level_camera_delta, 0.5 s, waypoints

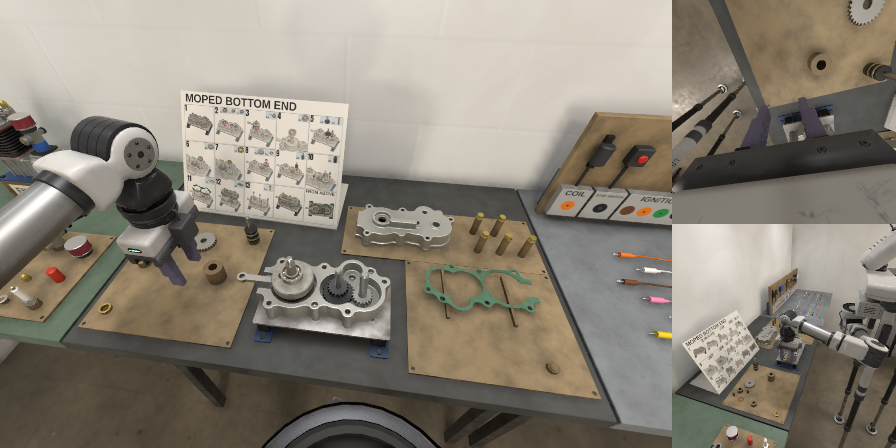R -252 413 310, 1 100 -1, 16 0 99, 40. Base. Camera 1388, 0 71 70, 100 0 0

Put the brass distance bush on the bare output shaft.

R309564504500498501500
